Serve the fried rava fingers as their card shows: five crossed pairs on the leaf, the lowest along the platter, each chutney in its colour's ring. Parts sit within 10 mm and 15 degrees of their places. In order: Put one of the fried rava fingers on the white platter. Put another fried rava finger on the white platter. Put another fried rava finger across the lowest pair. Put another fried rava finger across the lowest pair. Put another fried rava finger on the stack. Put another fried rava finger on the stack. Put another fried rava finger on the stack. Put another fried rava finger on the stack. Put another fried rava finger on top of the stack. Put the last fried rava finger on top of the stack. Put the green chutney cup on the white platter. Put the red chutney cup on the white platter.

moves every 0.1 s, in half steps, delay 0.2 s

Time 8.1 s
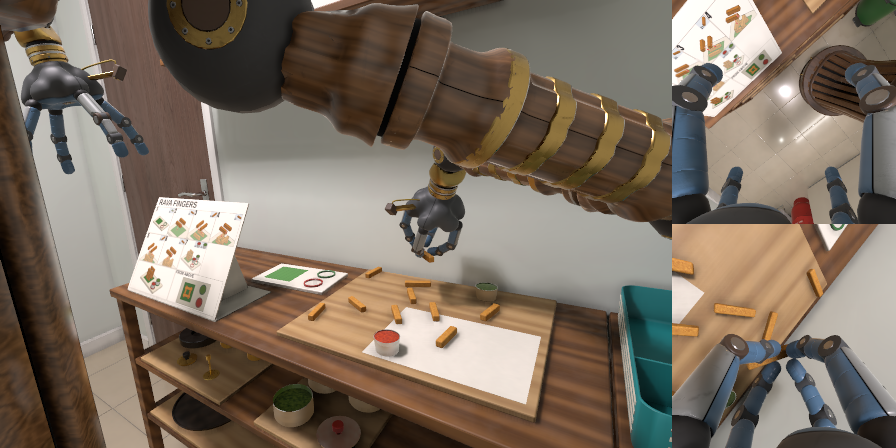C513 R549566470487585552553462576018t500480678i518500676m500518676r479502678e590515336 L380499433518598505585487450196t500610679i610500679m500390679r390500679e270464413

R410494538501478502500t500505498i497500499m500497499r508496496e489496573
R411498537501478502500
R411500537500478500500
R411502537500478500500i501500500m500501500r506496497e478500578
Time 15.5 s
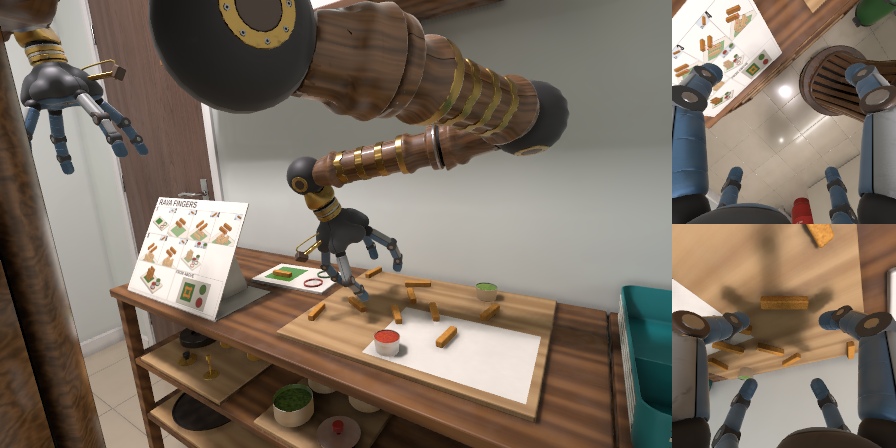C513 R517577454544587521525466591125t500428679i572500679m500572679r428500679e576495391 L379499433518598505585486450196t500610679i610500679m500390679r390500679e270464413

R501500497
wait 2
R501518497
R502534499t500503500i497500500m500497500r503500500
R500538500t500508500i492500500m500492500r508500500
R499532498t500512500i488500500m500488500r512500500e497512502
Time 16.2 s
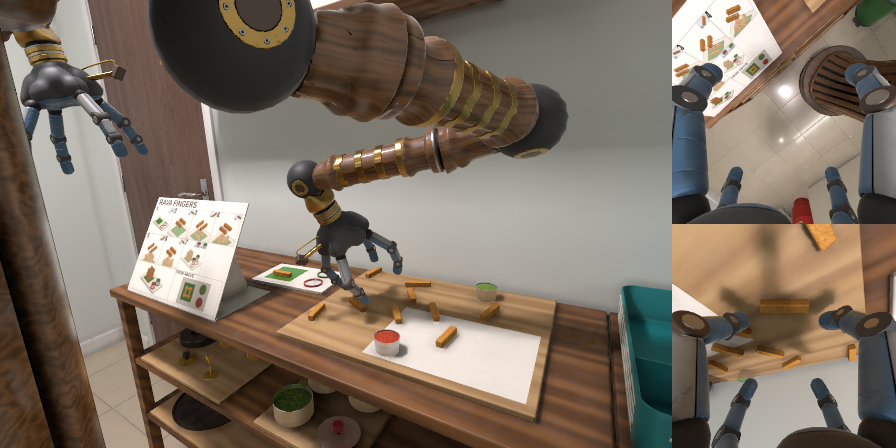C513 R517581454544587520525466591124t500428679i572500679m500572679r428500679e576497391 L379499433518598505585486450196t500610679i610500679m500390679r390500679e270464413

R501524497t500511500i488500500m500488500r512500500
R501514497t500503499i495500499m500495499r505500499
Rt500502500i498500500m500498500r502500500
R501502497t500502500i497499500m500498500r502500500
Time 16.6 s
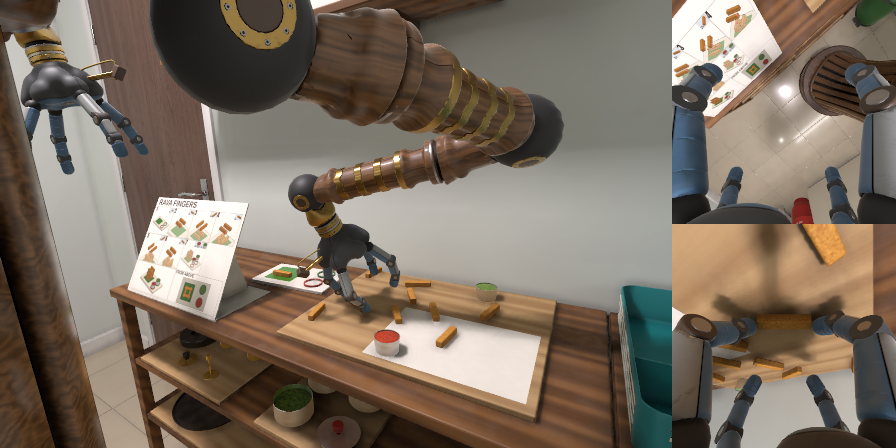C513 R517587455544587520525466591100t500440679i561500679m500560679r440500679e575500391 L379499433518598505585486450196t500610679i610500679m500390679r390500679e270464413

Rt500507499i491499499m500491499r509500499
R500498500t500511498i485499497m500486497r514500497
R496482505501498502500t500511498i485499497m500486497r514500497
R489466515501494502500i488497498m500492499r508500499
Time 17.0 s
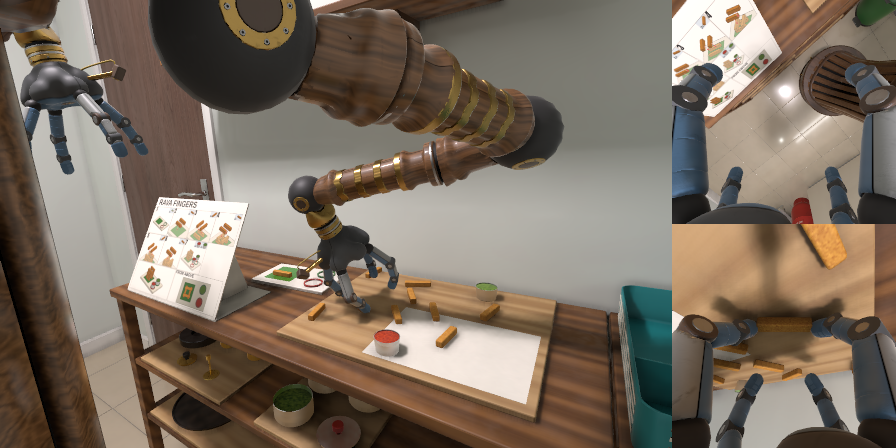C513 R517587455544587521525466591091t500443679i557502679m500553678r447500678e575500391 L379499433518598505585486450196t500610679i610500679m500390679r390500679e270464413

R477460530500492500500t500506499i494493499m500500501r500500501
R466462545500490500500t500503500i497492500m500505502r495500502
R454470563500484500500t500502500i498492500m500507502r493500502e463478552
R444478577502480499500t500502500i498494500m500506501r494500501e453476562
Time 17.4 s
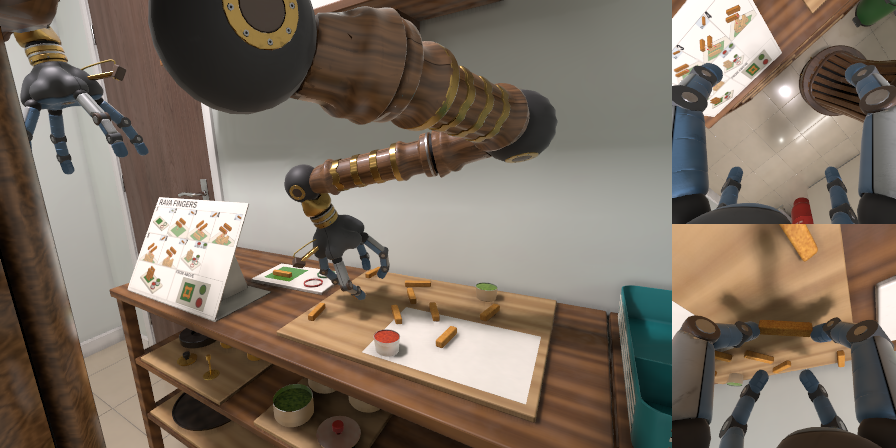C513 R512580461542588523520466592083t500444679i556504678m500547677r452500677e572496396 L380499433518598505585487450196t500610679i610500679m500390679r390500679e270464413

R439480584502480499500t500502499i498496499m500505500r495500500e447486561
R440482582500480500500e448488555
R440486582501478502500t500502499i498497499m500503500e448488551
R440490582503478501500i498497500r498500501e445494547
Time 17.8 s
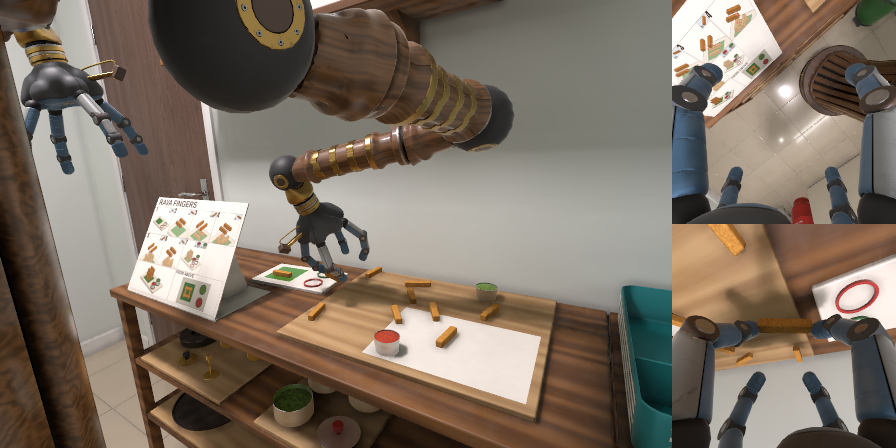C513 R499575480539587529506467594091t500443679i558502679m500554678r446500678e561492410 L379499433518598505585487450196t500610679i610500679m500390679r390500679e270464413

R440494582503478501500t500502500e444494546
R439500581501478502500e442500542
R439504581501478502500e440506539
R440506582503478501500e437504539
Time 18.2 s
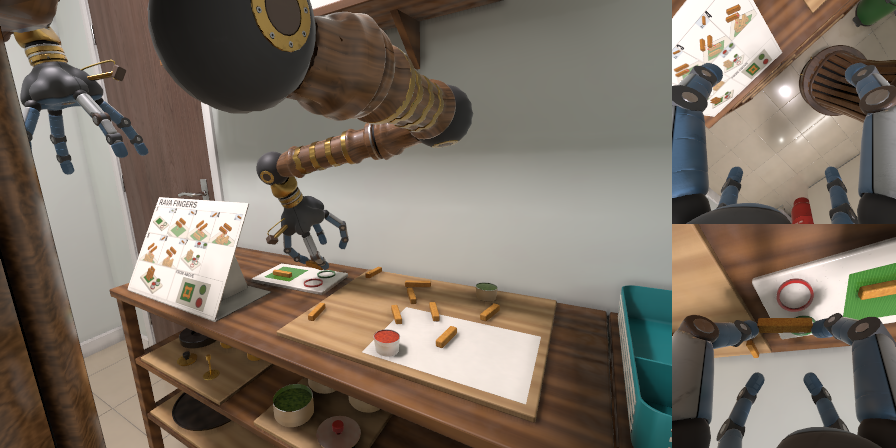C513 R485575499534588534491467594093t500443679i559502679m500555678r444500679e548491420 L379499433518598505585487450196t500610679i610500679m500390679r390500679e270464413

R440512582503478501500t500502500e433510537
R441514580504480502500i497498500e433508534
R451516566504482502500
R462518550503486501500
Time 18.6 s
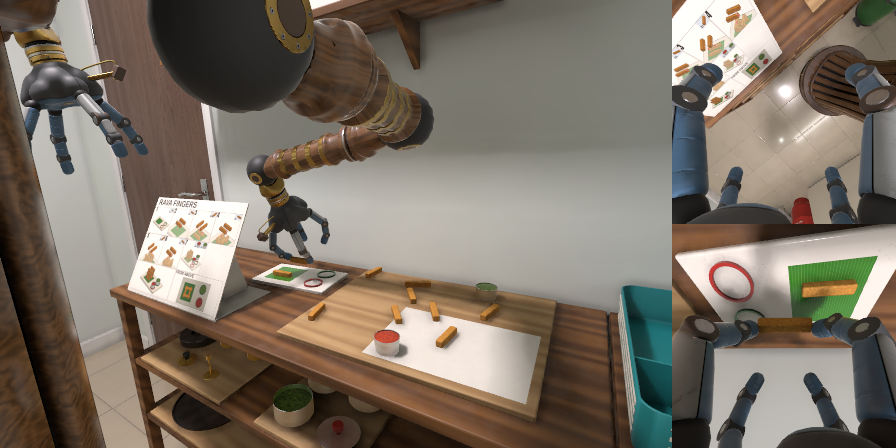C513 R471577518528588539477467591093t500443679i559502679m500556678r444500679e533491429 L379499433518598505585487450196t500610679i610500679m500390679r390500679e270464413

R477514533503490501500m500501500
R486510519503494501500
R496504508501496502500
R500502500501498502500
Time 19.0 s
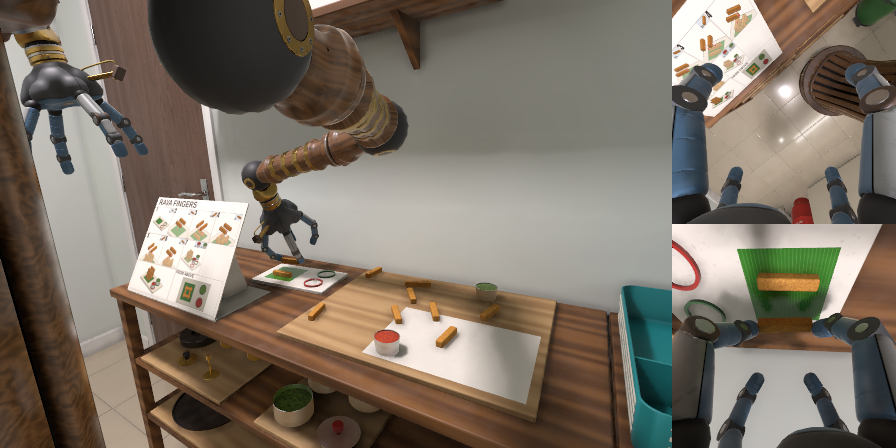C513 R465581526525587541470466589094t500443679i560502679m500556678r444500679e525494432 L379499433518598505585487450196t500610679i610500679m500390679r390500679e270464413

hold
R502498496
R502500496
R502514496
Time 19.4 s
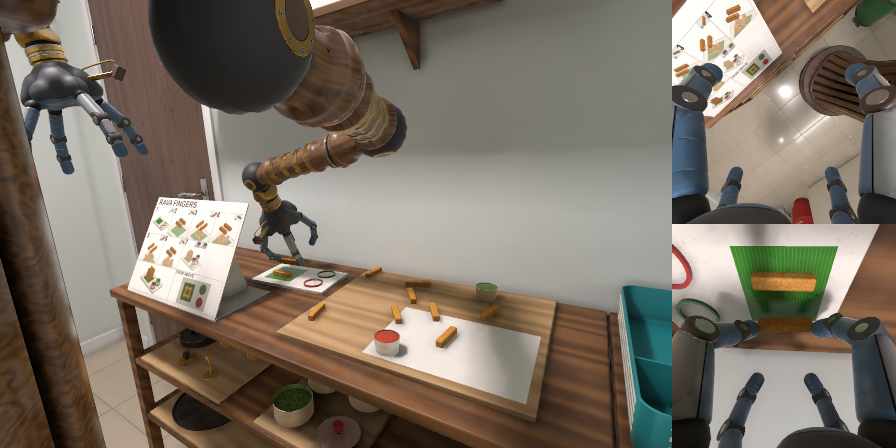C513 R464581527524587542469466589094t500443679i560502679m500556678r444500679e525494432 L379499433518598505585486450196t500610679i610500679m500390679r390500679e270464413

R501526494
R501526494
R502518496t500501500i498499500
R502510496i499500500e494502502
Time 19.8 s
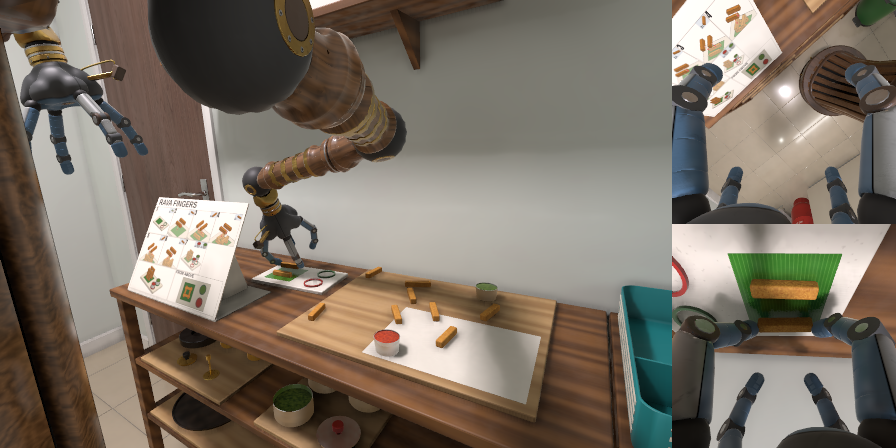C513 R464586526524587542469466589094t500443679i560502679m500556678r444500679e524497431 L379499433518598505585486450196t500610679i610500679m500390679r390500679e270464413

R501504497t500499500i501500500r499500500
R501500497t500499500m500502500r498500500
Rt500498500i503499500m500503500r497500500
R501498497t500497500i503499500m500504500r497500500
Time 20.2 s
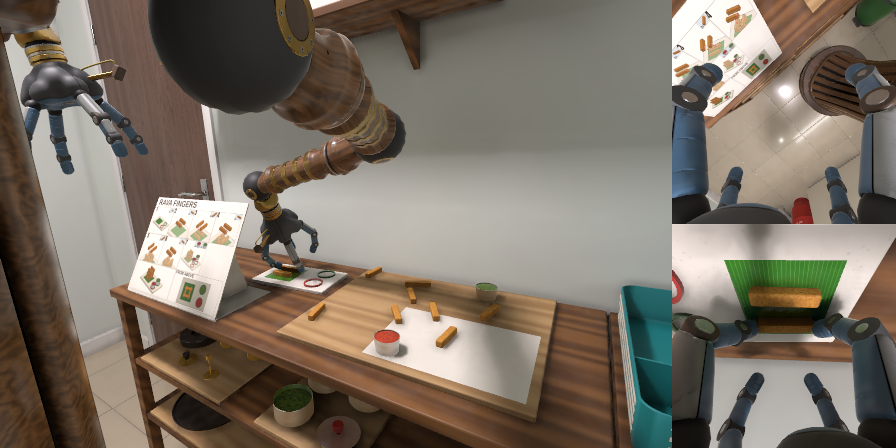C513 R464587526524587542469466589096t500442680i560502680m500557678r443500679e524497431 L379499433518598505585486450196t500610679i610500679m500390679r390500679e270464413

R501492497m500502500
R501480497t500493500i507499500m500507500r492500500
R503468498t500489500i511499500m500512501r487500500
R508462494499502503500t500489500m500512501r487500500
R515462487501506504500t500493499i506499499
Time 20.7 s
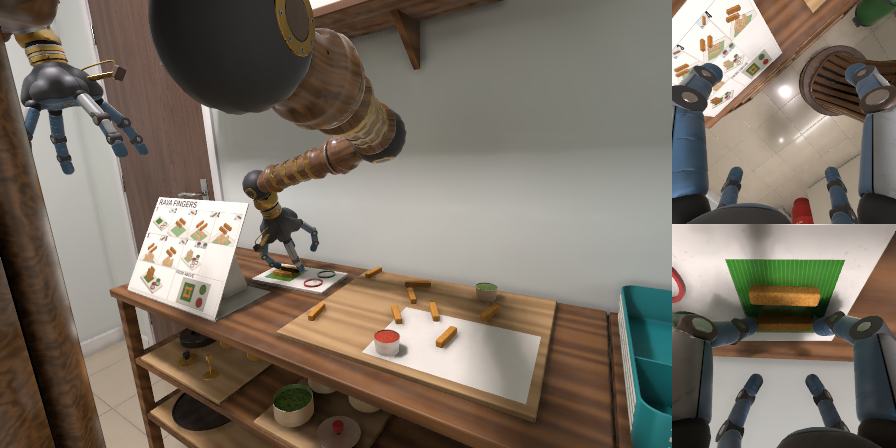C513 R464585526524587542469466589106t500436680i565501680m500562678r438500679e525496431 L379499433518598505585486450196t500610679i610500679m500390679r390500679e270464413

R527472476500512507500e531490488
R541484467498516511500r499500500e544498479
R555484457497522517500e558502472
R567478449498528521500e574508459
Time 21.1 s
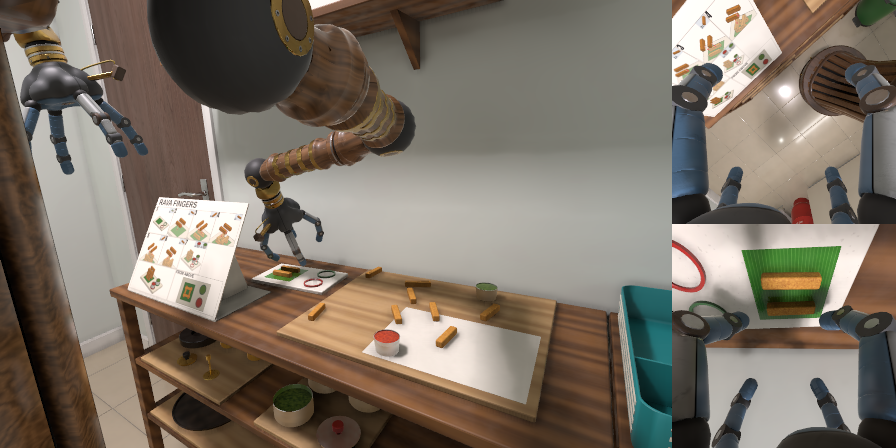C513 R469578523523588541476465591125t500427679i573500679m500572679r427500679e533493428 L379499433518598505585486450196t500610679i610500679m500390679r390500679e270464413

R572476446498530521500e576512452
R572478443498530521500e574510449
R571480444496530522500e572514443
R572482446495530521500e567514442
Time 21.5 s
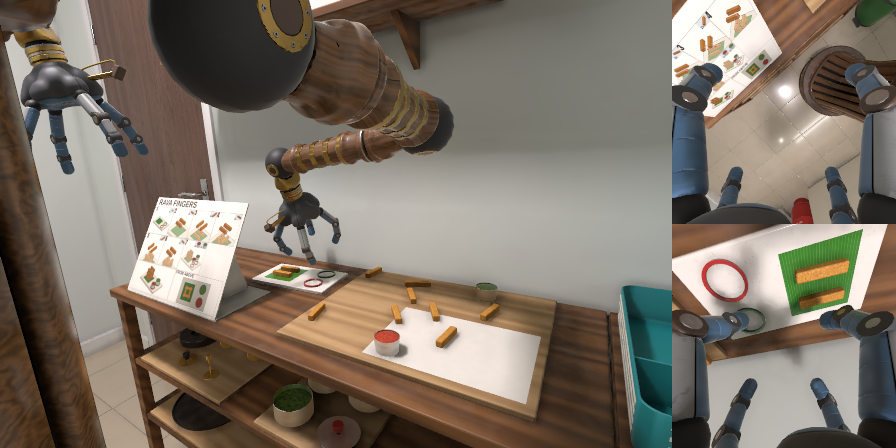C513 R483574512517592535501464593125t500427679i573500679m500572679r427500679e551495417 L380499433518598505585486450196t500610679i610500679m500390679r390500679e270464413

R572484446496530519500e565518436
R572488443498530521500e561518434
R572490443496530522500
R574490445495530521500
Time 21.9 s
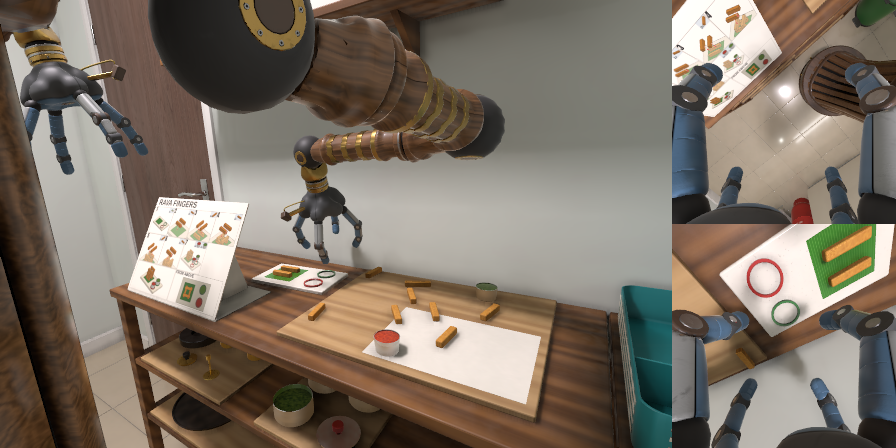C513 R498570500510595530528468591125t500427679i573500679m500572679r427500679e567498402 L379499433518598505585486450196t500610679i610500679m500390679r390500679e270464413

R574492445495530521500e549526423
R571494444498530521500e547524419
R571496444498530521500e541526416
R572498443496530522500e536528415
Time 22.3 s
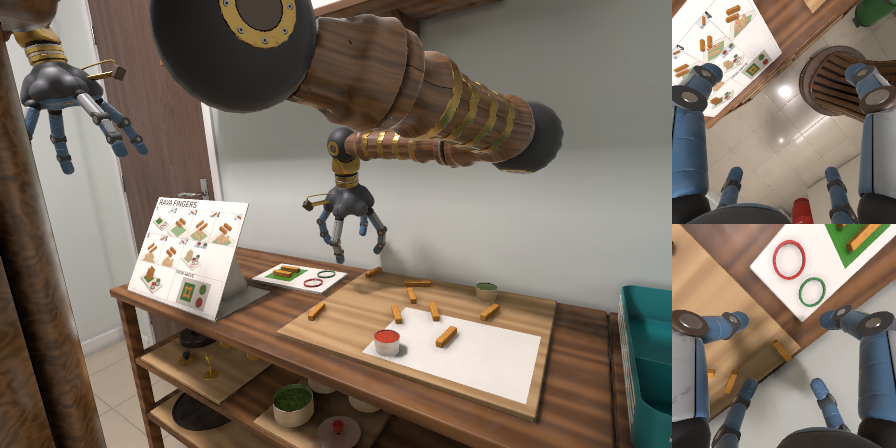C513 R513569487500596527552477582125t500427679i573500679m500572679r427500679e579504383 L380499433518598505585486450196t500610679i610500679m500390679r390500679e270464413

R574500445496530519500e530528414
R571502444496530519500e525530413
R571502444498530521500e519530412
R571506444498528521500e513532413
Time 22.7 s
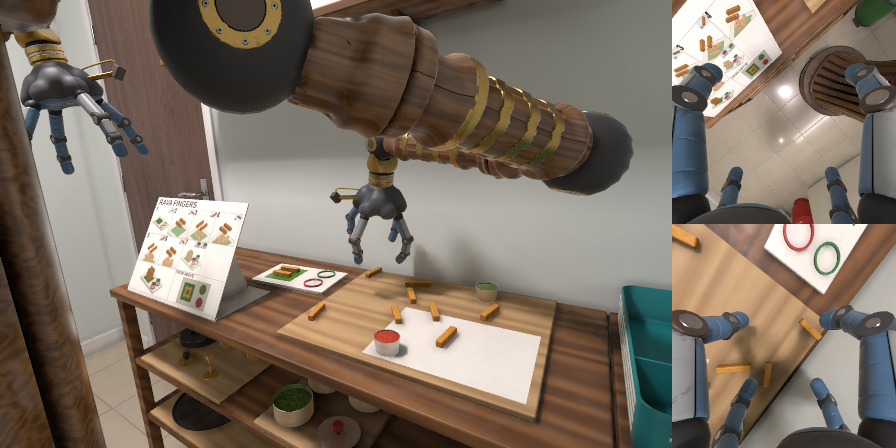C513 R529569475491596526573488568125t500427679i573500679m500572679r427500679e586510363 L380499433518598505585486450196t500610679i610500679m500390679r390500679e270464413

R571506444498528521500e509530414
R571508444495530521500e504530417
R571510444495530521500e499530421
R568512444498530521500e494528421
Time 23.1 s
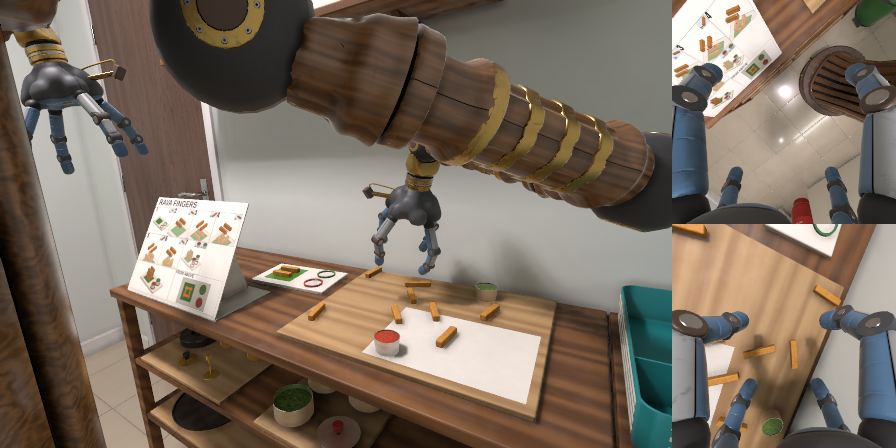C513 R544570463481594528587502549125t500427679i573500679m500572679r427500679e588517342 L380499433518598505585486450196t500610679i610500679m500390679r390500679e270464413

R571512444498530521500
R571512444496528519500
R570514442496528519500
R566518445496528519500e485522435
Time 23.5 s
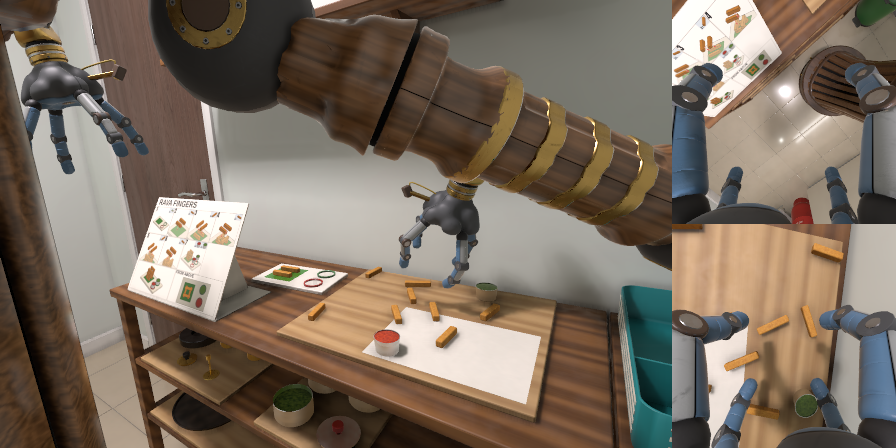C513 R560572451473591531594519528125t500427679i573500679m500572679r427500679e586524324 L380499433518598505585486450196t500610679i610500679m500390679r390500679e270464413

R558518453497526517500
R545514464499520513500
R529510475498512508500
R516508484498508504500
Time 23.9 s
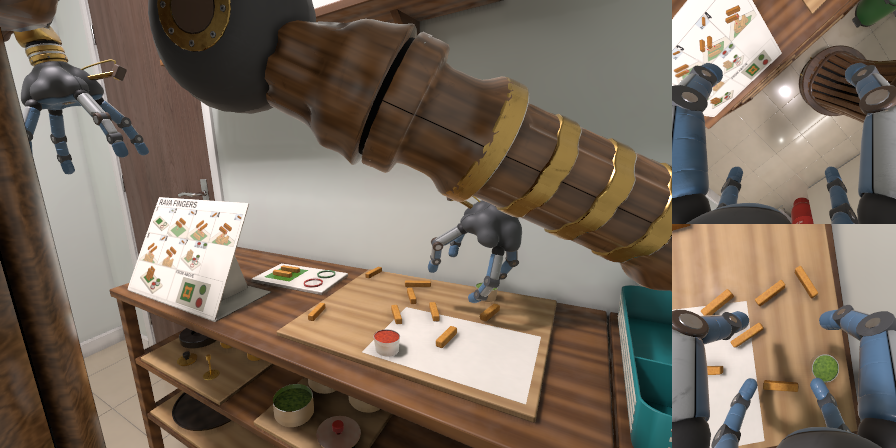C513 R573576440467587536594532508125t500427679i573500679m500572679r427500679e582529312 L380499433518598505585487450196t500610679i610500679m500390679r390500679e270464413

R507504493
R501500497500500500500
hold
hold
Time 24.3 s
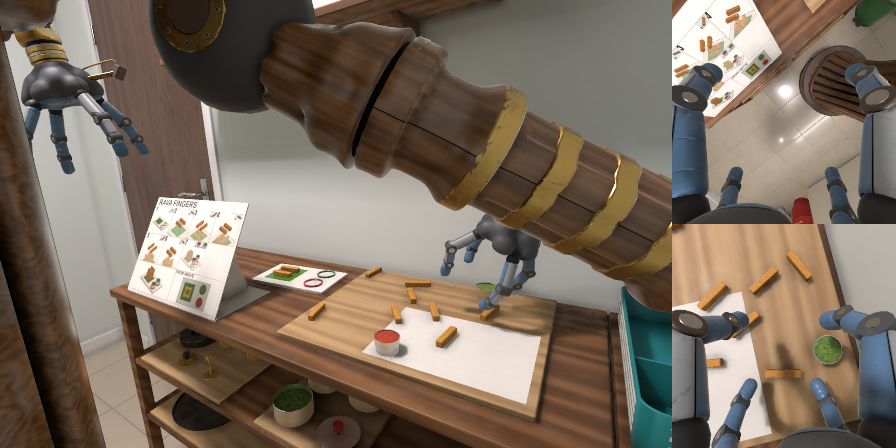C513 R577578438466586537593535504125t500427679i573500679m500572679r427500679e581530310 L380499433518598505585487450196t500610679i610500679m500390679r390500679e270464413

hold
hold
R497498499
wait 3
R497514499
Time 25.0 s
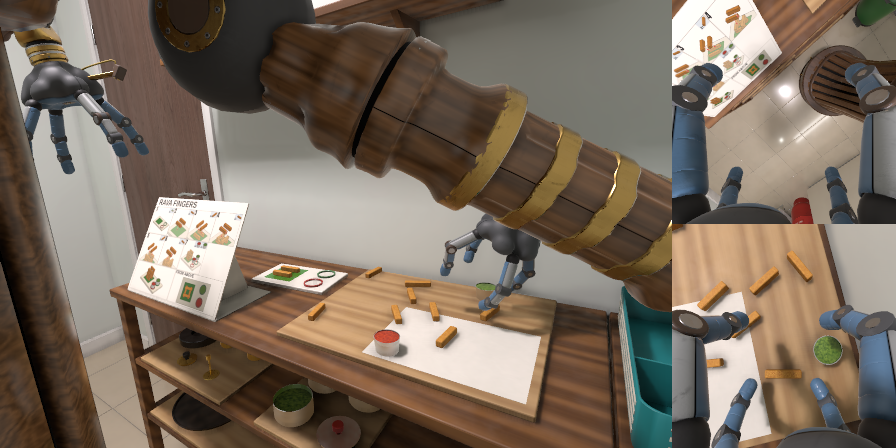C513 R576578438466587537593535504125t500427679i573500679m500572679r427500679e581530310 L380499433518598505585487450196t500610679i610500679m500390679r390500679e270464413

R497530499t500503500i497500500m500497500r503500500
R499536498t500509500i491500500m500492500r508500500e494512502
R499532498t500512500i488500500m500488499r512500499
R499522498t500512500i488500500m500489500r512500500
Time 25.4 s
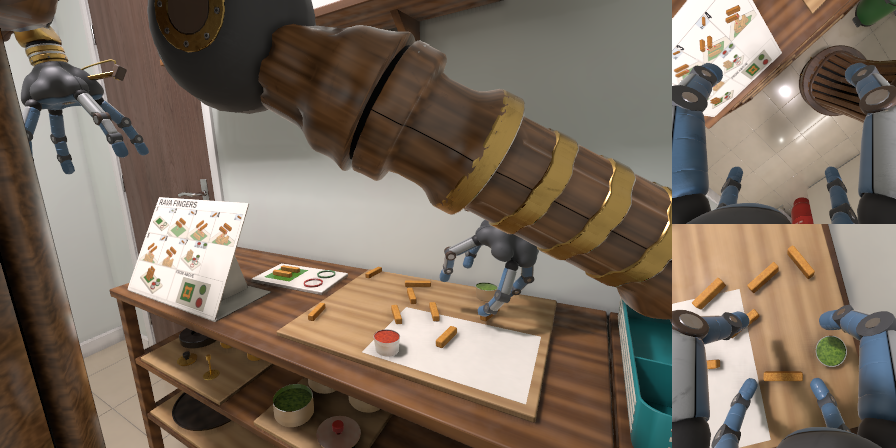C513 R576583438466587536593535504120t500430679i571500679m500570679r430500679e580533310 L380499433518598505585487450196t500610679i610500679m500390679r390500679e270464413

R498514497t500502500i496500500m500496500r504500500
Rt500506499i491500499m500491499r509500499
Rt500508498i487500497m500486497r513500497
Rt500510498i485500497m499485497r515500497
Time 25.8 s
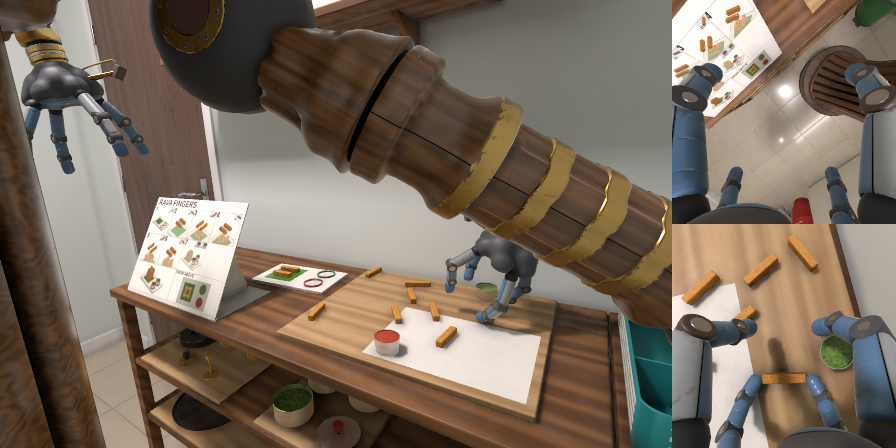C513 R576587438466587537593535504101t500439679i560500679m501560679r440500679e579534310 L380499433518598505585487450196t500610679i610500679m500390679r390500679e270464413

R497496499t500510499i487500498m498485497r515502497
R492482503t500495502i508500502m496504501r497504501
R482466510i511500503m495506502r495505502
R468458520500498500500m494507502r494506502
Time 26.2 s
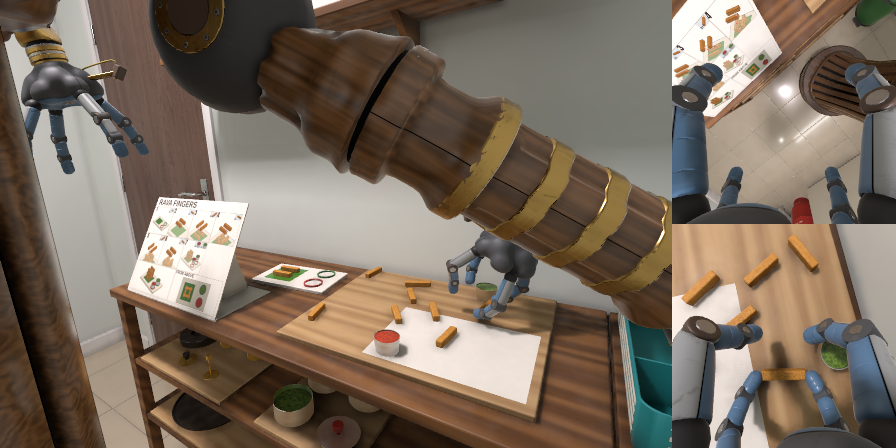C513 R576586438466586537593535504084t500450677i546500676m505553678r446495678e579534310 L380499433518598505585487450196t500610679i610500679m500390679r390500679e270464413

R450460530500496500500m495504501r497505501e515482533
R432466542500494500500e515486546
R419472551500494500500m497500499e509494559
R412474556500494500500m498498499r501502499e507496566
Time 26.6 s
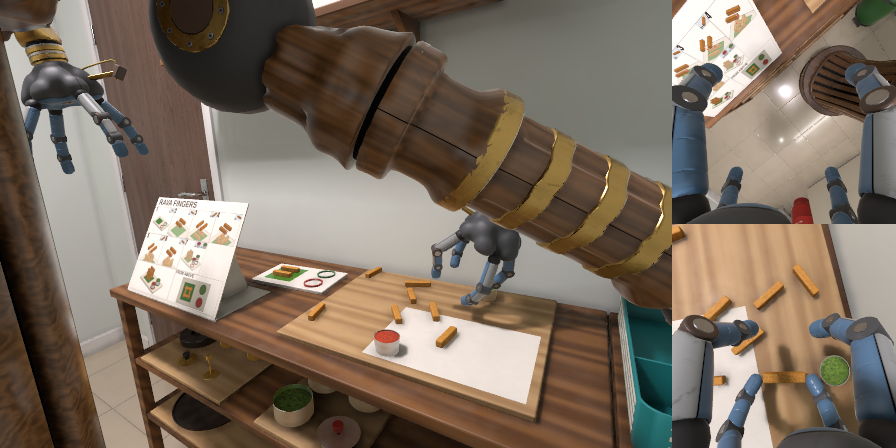C513 R565578445465587536593535506100t500442679i557500679m499562680r439501680e582531317 L380499433518598505585487450196t500610679i610500679m500390679r390500679e270464413

R411472554500494500500m499497499r502501499e506494569
R411474554503492501500m500496499r503501499e503494571
R411478554503492501500m500496499r504500499e499494573
R413480553500494500500m500495499e496494578
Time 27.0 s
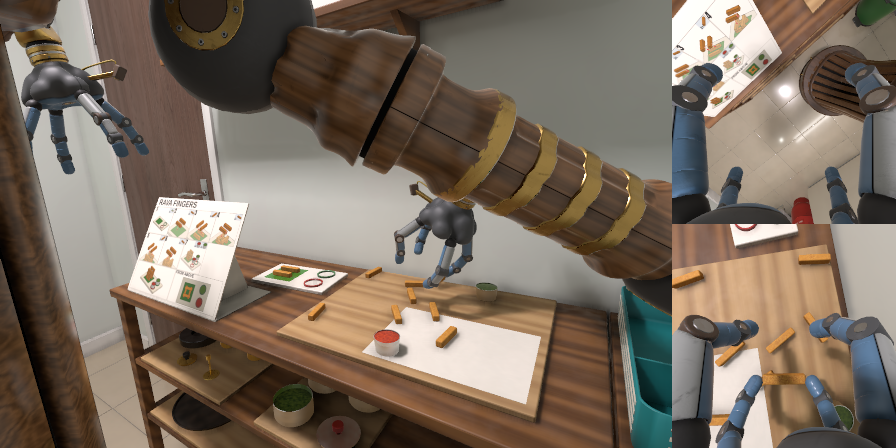C513 R546572458463587533593535511100t500442679i558500679m498561679r439502679e583529332 L380499433518598505585487450196t500610679i610500679m500390679r390500679e270464413

R414482555500494500500r504500499e492496581
R412486556503494501500r504500500e488496581
R411490554503494501500m499496500r505501500e485496581
R413492553503494501500m499496500e481494581
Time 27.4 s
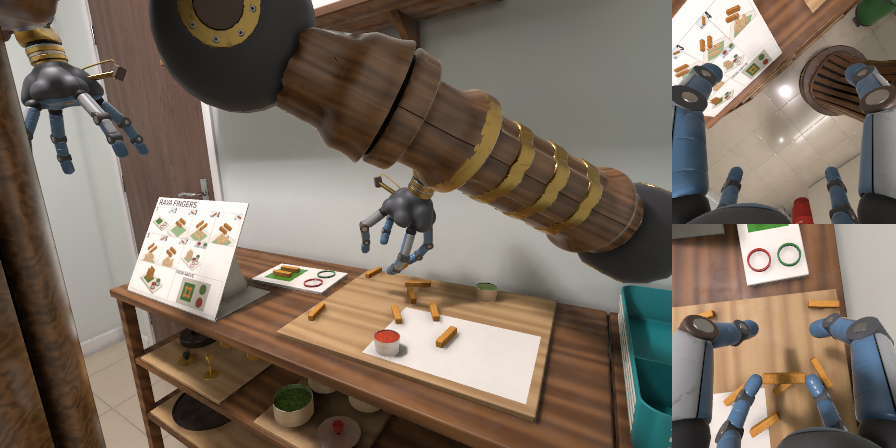C513 R526569470462587531592535515098t500442679i558500679m500559679r440500679e582527350 L380499433518598505585487450196t500610679i610500679m500390679r390500679e270464413

R413494553501494502500m499496500e475494583
R414496555501494502500m499496499e470496584
R414498555503494501500r504502499e466496582
R414502552502494499500m498496499e462496579
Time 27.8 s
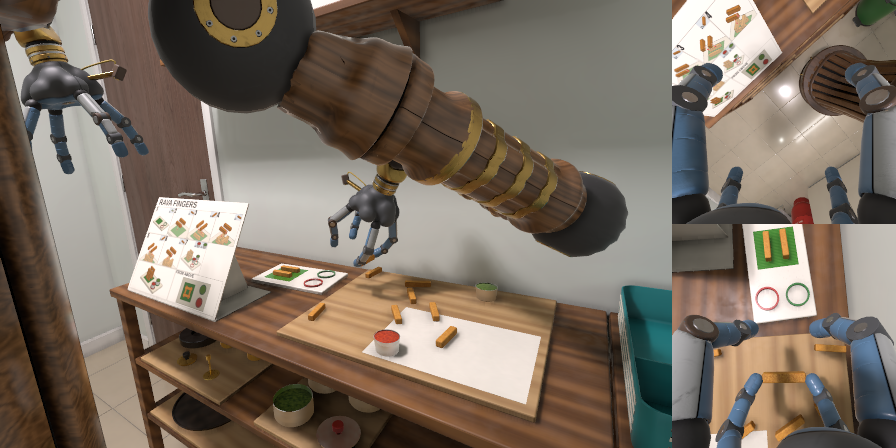C513 R507568482460587529591536520097t500442679i558500679m501559679r442500679e577526368 L380499433518598505585487450196t500610679i610500679m500390679r390500679e270464413

R414504552502494499500e458494580
R413506553503494501500m497496500e454496578
R414508555503496501500e450496576
R415512553503496501500e445496575
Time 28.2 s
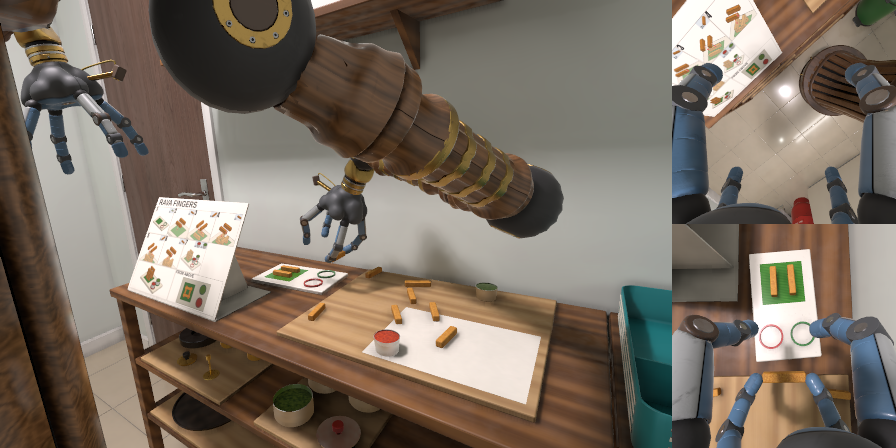C513 R487569495459587527590535524097t500442679i558500679m501558679r442499679e568524386 L380499433518598505585487450196t500610679i610500679m500390679r390500679e270464413

R415514553503494501500e439496571
R415516553503494501500m497496499e436494569
R419516551503494501500m496496499r504503499e433494565
R433518544e440498554
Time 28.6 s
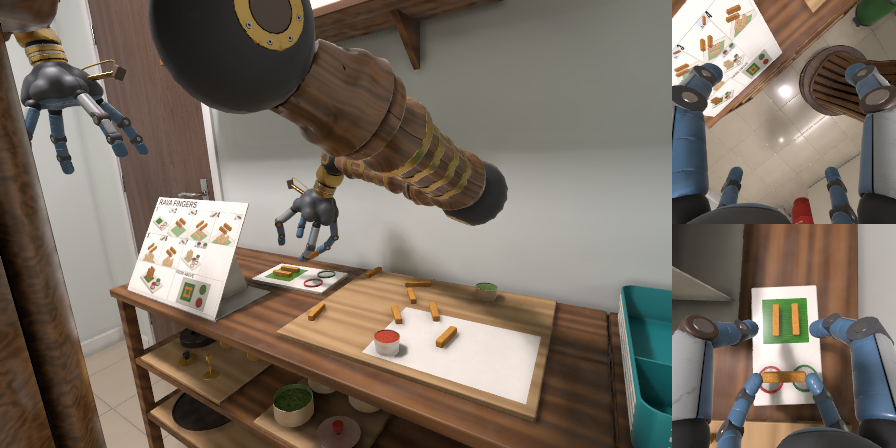C513 R468572507458587526589535528097t500442679i558500679m501558679r442499679e555522402 L379499433518598505585487450196t500610679i610500679m500390679r390500679e270464413

R448516534503498501500e450502540
R466512521503498501500e465500527
R481510511
R493504505
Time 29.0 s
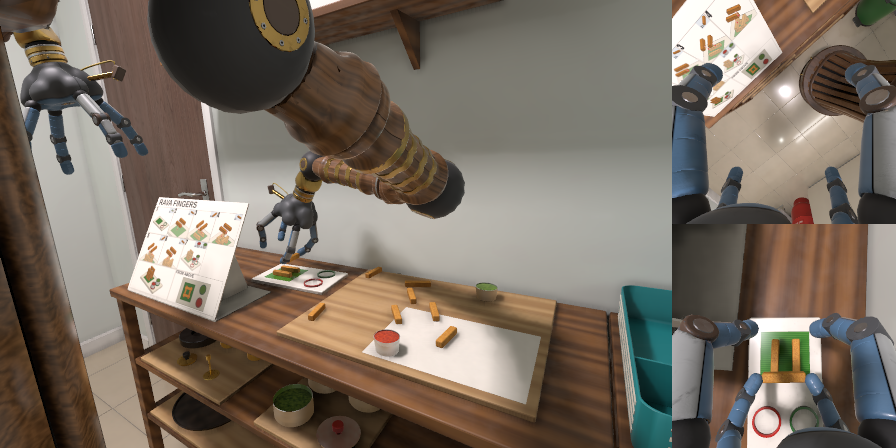C513 R456576515457587524588535531097t500442679i558500679m500558679r442499679e546522410 L379499433518598505585486450196t500610679i610500679m500390679r390500679e270464413

Rr504504500
R503498498500500500500
hold
hold
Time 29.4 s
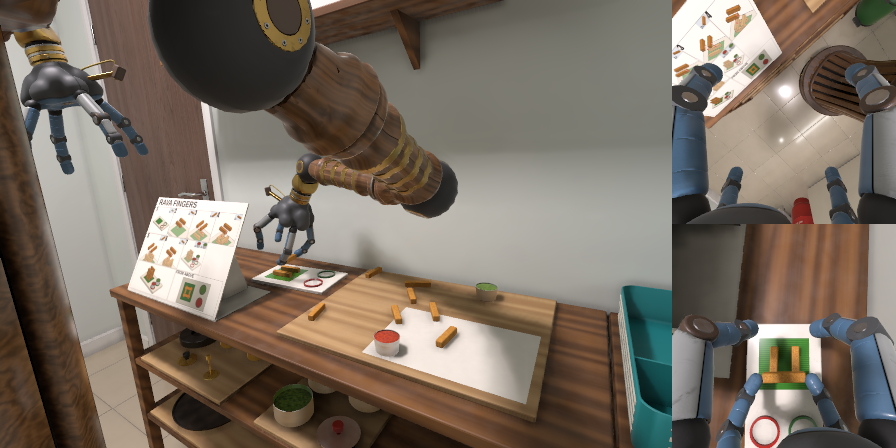C513 R454577516457587525588535531097t500442679i558500679m500558679r441500679e543522412 L379499433518598505585486450196t500610679i610500679m500390679r390500679e270464413

R503514498
R505528497m496495499r505503499
R504528495
R503518498t500497500i503500500m496498499r502503499
